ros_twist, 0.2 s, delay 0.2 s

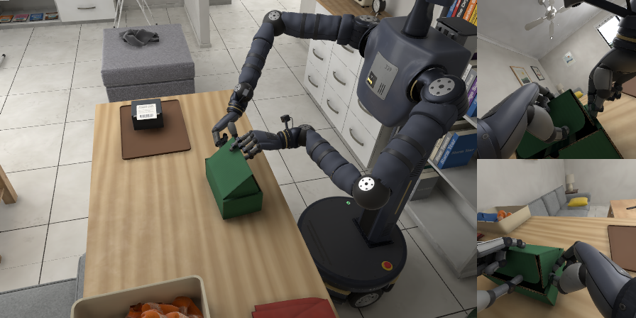R 617 -26 97, -6 71 -70, 100 9 0, 0, tips 18 36 123, 17 56 124, 7 43 72, -10 41 64, -21 39 58. L 595 41 138, 75 -3 -66, -67 -5 -74, 36, tips 16 -11 124, 15 -81 126, 6 -43 74, -10 -40 66, -22 -39 59. Base. Camera 837 919 927, -20 -72 -67, -97 24 3

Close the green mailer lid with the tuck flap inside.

right_twist: {linear: {x: 0.000, y: 0.000, z: 0.000}, angular: {x: 0.00, y: 0.00, z: 0.00}}
right_gripper: {position: 0.006}
right_thumb: {thumb_x: 0.000, thumb_y: 0.000, thumb_z: 0.000}
right_index: {index_x: 0.000, index_y: 0.000, index_z: 0.000}
right_middle: {middle_x: 0.000, middle_y: 0.000, middle_z: 0.000}
right_ring: {ring_x: 0.000, ring_y: 0.000, ring_z: 0.000}
right_little: {little_x: 0.000, little_y: 0.000, little_z: 0.000}
left_twist: {linear: {x: -0.007, y: -0.001, z: -0.030}, angular: {x: 0.00, y: 0.00, z: 0.00}}
left_gripper: {position: 0.031}
left_thumb: {thumb_x: -0.002, thumb_y: -0.008, thumb_z: 0.000}
left_index: {index_x: -0.005, index_y: -0.009, index_z: 0.000}
left_middle: {middle_x: 0.000, middle_y: 0.000, middle_z: 0.000}
left_ring: {ring_x: 0.000, ring_y: 0.000, ring_z: 0.000}
left_little: {little_x: 0.000, little_y: 0.000, little_z: 0.000}
cmd_vel: {linear: {x: 0.000, y: 0.000}, angular: {z: 0.00}}
